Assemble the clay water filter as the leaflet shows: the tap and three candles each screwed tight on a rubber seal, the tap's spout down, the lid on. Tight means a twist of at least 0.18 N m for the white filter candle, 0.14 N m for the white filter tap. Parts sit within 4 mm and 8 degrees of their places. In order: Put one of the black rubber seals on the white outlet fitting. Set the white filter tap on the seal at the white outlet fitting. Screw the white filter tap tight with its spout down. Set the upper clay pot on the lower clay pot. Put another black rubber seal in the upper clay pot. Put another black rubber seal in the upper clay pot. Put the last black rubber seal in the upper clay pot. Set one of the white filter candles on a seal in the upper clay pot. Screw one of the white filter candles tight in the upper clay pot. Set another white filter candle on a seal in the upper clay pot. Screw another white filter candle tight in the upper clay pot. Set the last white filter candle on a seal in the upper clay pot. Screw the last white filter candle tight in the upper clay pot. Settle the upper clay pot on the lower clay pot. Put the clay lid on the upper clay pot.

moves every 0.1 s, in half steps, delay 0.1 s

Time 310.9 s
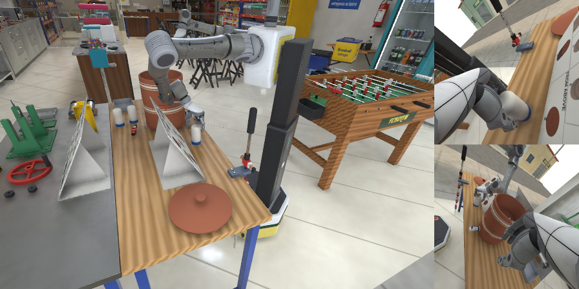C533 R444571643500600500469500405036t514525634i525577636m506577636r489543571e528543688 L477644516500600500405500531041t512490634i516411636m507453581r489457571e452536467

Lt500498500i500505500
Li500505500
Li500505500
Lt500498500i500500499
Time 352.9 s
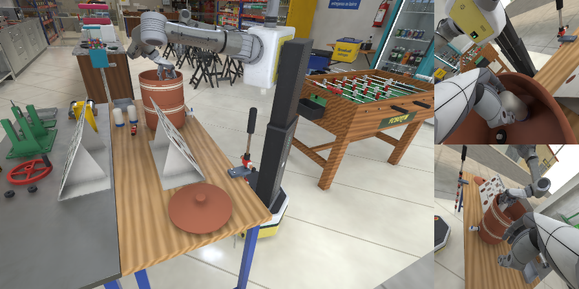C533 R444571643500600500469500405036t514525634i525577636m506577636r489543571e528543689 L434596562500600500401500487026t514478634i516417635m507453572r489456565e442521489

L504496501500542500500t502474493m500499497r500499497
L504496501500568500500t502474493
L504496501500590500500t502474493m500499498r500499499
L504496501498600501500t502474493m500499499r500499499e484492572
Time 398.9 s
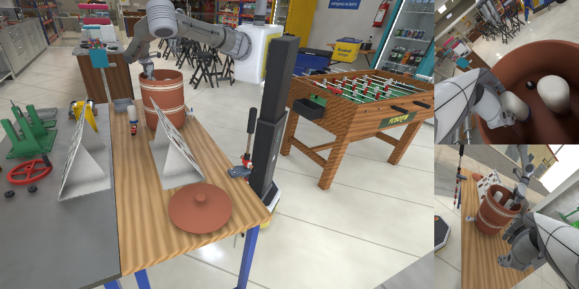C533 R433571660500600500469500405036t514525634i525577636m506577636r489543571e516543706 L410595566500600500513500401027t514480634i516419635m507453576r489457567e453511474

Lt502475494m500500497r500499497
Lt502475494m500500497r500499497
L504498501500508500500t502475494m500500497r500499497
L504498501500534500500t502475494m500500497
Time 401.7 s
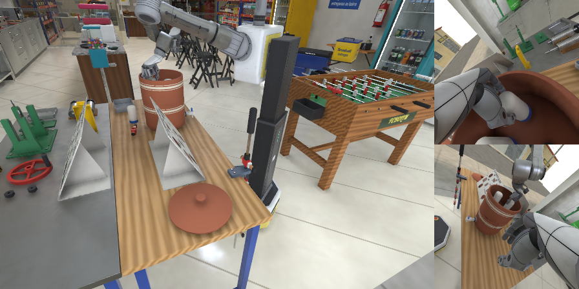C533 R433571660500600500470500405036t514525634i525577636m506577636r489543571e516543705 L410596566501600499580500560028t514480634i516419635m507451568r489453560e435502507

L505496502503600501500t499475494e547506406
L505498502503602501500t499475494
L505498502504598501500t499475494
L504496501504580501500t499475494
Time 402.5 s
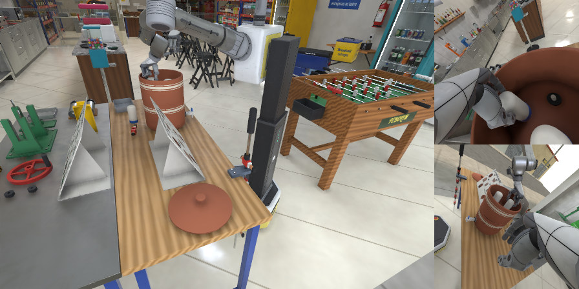C533 R433571660500600500469500405036t514525634i525577636m506577636r489543571e516543706 L410596566500600499585500447028t514480634i516419635m507451568r489453560e452506477

Lt499475494
Lt499475494
Lt499481496i503521496
Lt500494499i501507499
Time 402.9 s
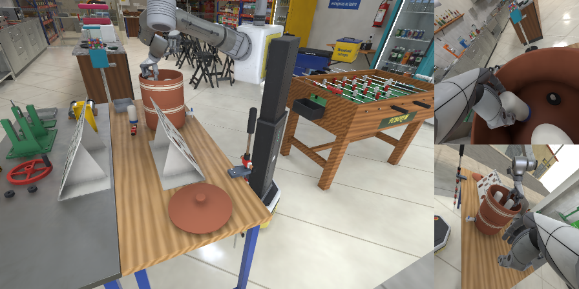C533 R433571660500600500469500405036t514525634i525577636m506577636r489543571e516543706 L410596566500600499584500446028t514480634i516419635m507451568r489453560e453507477

Lt500501500i500499500
L505498502
Li500499500
Lt500501500
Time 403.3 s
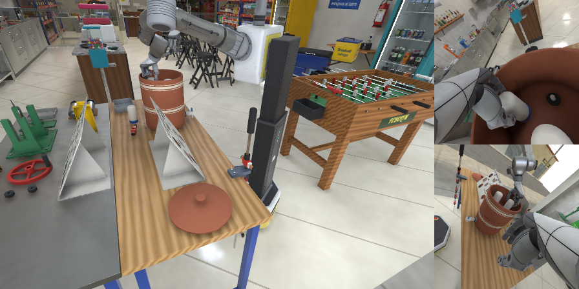C533 R433571660500600500469500405036t514525634i525577636m506577636r489543571e516543705 L410596566500600500584500446031t513482634i516417635m507451568r489453560e453507477

Lt500502500i500498500
Lt499505500i500494500m500501504r500501503
Lm500502507r500501506
Lt499502500i500497500m500502508
Lm500501508r500501506
Li500501500r500502505
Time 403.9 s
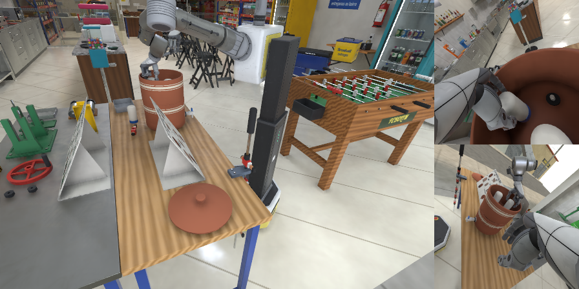C533 R433571660500600500469500405036t514525634i525577636m506577636r489543571e516543705 L410596566500600500584500446038t513486634i516411635m507453574r489454565e453507477

Lm500499504r500502504
hold
Lr500500501
L503496501500496500500r500500501
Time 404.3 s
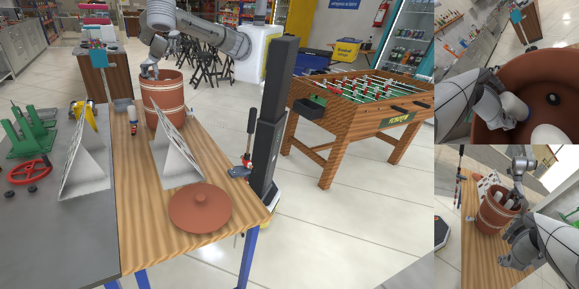C533 R433571660500600500469500405036t514525634i525577636m506577636r489543571e516543705 L410596566500600500584500446037t513486634i516412635m507453580r489457570e453507477

L504498501500490500500
L504498501500464500500e478486534
L503498501500432500500
L501496504498412501500
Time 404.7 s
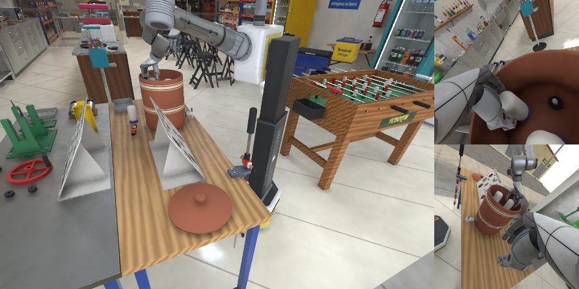C533 R433571660500600500469500405036t514525634i525577636m506577636r489543571e516543706 L410596566501600500593499464037t513486634i516412635m507453580r489457571e451505479

L501498504498400501500
L501498502498396501500e439486614
L503498501496396501500
L503496501496396501500
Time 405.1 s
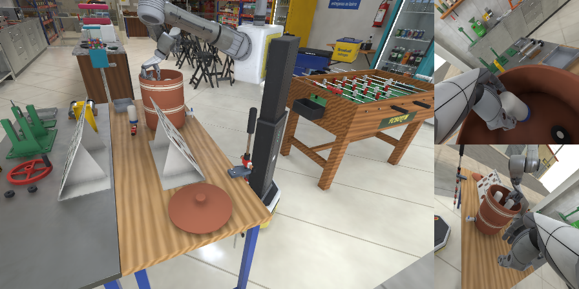C533 R432571660500600500469500405036t514525634i525577636m506577636r489543571e516543705 L409596566501600501593499537037t513486634i516412635m507453580r489457571e440502497

L504498501497396499500
L502498499497396499500e469516577
L502498499497396499500
L503498501497396499500
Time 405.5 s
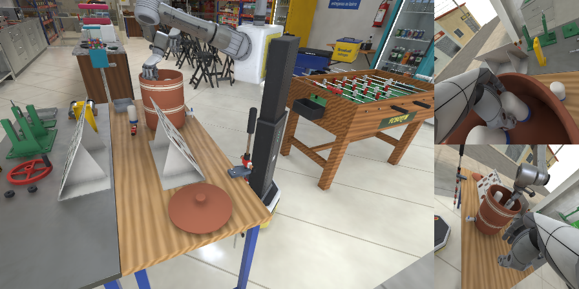C533 R433571660500600500469500405036t514525634i525577636m506577636r489543571e516543705 L409596566500600501540499592037t513486634i516412635m507453580r489457571e432504514

L504500501499396498500
L504500499500396500500e486528520
L501498497500396500500
L502498499500396500500
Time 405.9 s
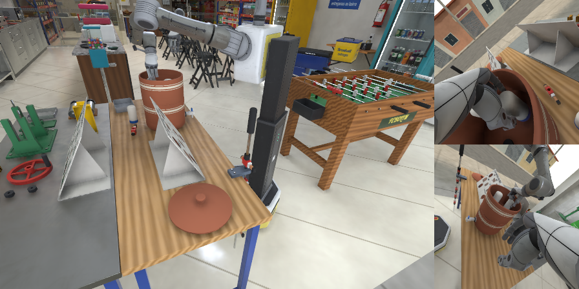C533 R433571660500600500469500405036t514525634i525577636m506577636r489543571e516543706 L409596566500600500464500593037t513486634i516412635m507453580r489457571e429509520

L504498499502396499500
L504498499502394499500e502524470
L504498499502396499500
L504498499502396499500
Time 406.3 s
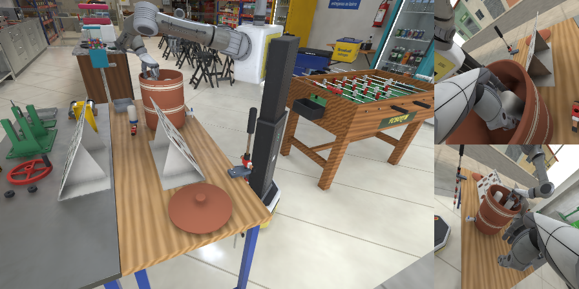C533 R432571660500600500469500405036t514525634i525577636m506577636r489543571e516543706 L409596566499600500408500540037t513486634i516412635m507453580r489457571e429514515

L504498499502394499500
L504498499502396499500e528502430
L504498499503396501500
L504496499503396501500
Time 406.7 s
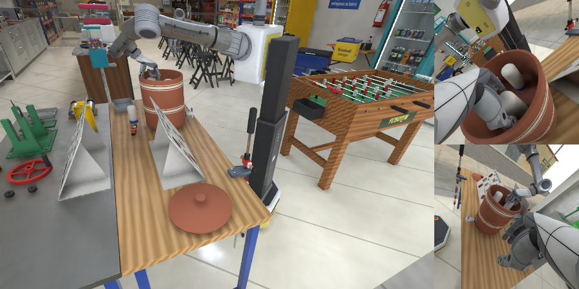C533 R433571660500600500469500405036t514525634i525577636m506577636r489543571e516543706 L409596566500600499407499464037t513486634i516412635m507453580r489457571e433516501

L504496499504394501500
L504496501504394501500
L504496501503398501500
L504496501503418501500
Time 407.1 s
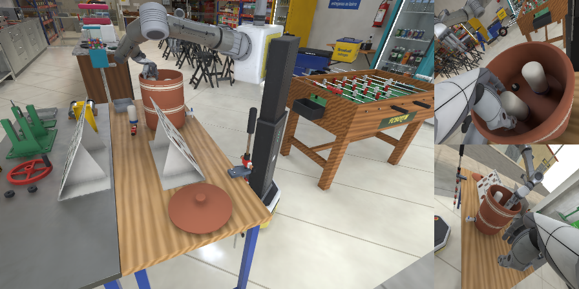C533 R433571660500600500469500405036t514525634i525577636m506577636r489543571e516543706 L410596566500600498460499409037t513486634i516412635m507453580r489457571e444514484

L503496501503440503500
L503496501503468503500
L503498501503490501500
hold
